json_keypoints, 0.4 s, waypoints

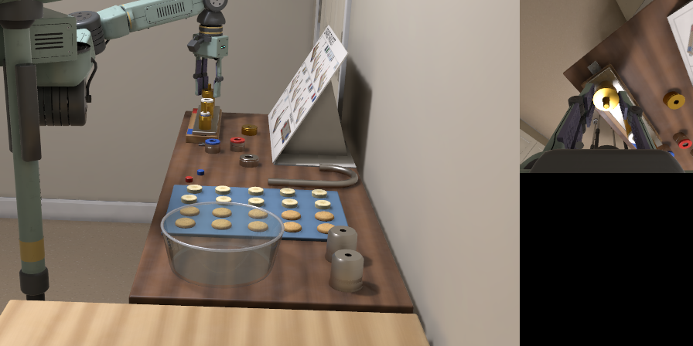R 773 270 83, 0 0 -100, 30 -95 0, 39. Base. Camera -377 -1419 558, 59 74 -33, 79 -61 5
{"arm": {"points": [773.4, 270.0, 202.9, 764.4, 297.7, 82.8, 782.4, 241.6, 83.0]}, "base": [0.0, 0.0, 0.000]}

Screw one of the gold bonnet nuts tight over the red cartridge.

{"arm": {"points": [773.4, 269.6, 201.5, 756.2, 302.4, 81.5, 790.7, 237.0, 81.4]}}
